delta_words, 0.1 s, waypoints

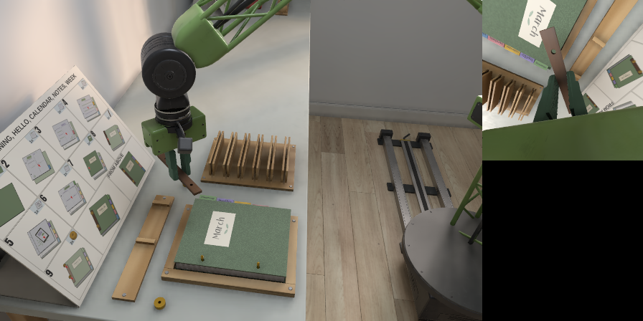R -122 535 587, 0 100 -6, -81 -3 -59, 17. Base. Camera 659, 0 64 77, 100 -1 0

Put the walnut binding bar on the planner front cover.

R right 57 down 13 near 86 tipaway 2 ccw 26 tipleft 1 close 16 B500500500
